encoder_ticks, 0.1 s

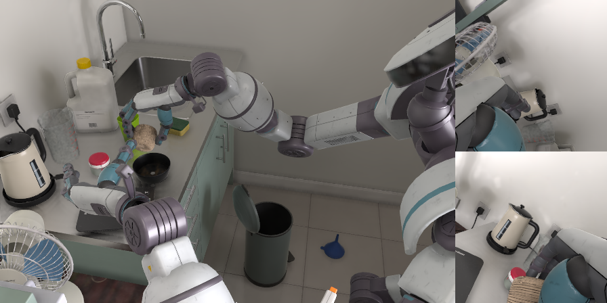R joints 79 27 -23 117 24 -90 27, 815 -149 923, 30 4 -95, 94 13 31, 56, tips 22 17 154, 30 92 154, 5 95 154. L joints 74 44 -25 121 50 -50 123, 798 107 1040, 34 -94 0, -87 -32 39, 119, tips 21 13 152, 30 -130 154, 6 -130 154. Torso joints 279. Camera 392 726 1599, 17 -77 -61, -98 -21 0
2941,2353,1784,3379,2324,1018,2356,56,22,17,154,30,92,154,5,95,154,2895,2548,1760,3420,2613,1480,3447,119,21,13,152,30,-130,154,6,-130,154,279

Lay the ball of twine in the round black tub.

2912,2355,1778,3379,2312,1039,2357,41,23,30,152,30,85,154,6,89,153,2895,2548,1760,3421,2612,1479,3447,119,21,13,152,30,-130,154,6,-130,154,279
